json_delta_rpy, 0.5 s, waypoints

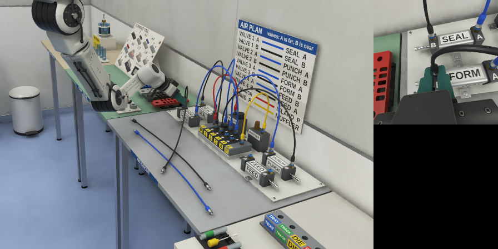R 997 48 942, 69 -31 -66, -40 -91 0, 12. Base. Camera -377 -983 1615, 73 53 -42, 61 -79 5

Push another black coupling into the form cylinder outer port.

{"arm": {"position": {"x": -2.1, "y": 0.8, "z": -12.6}, "rotation": {"roll": 0.1, "pitch": -0.2, "yaw": 0.2}, "grip": 0.00}, "base": {"forward": 0.1, "left": -0.1, "turn_left": 0.0}}
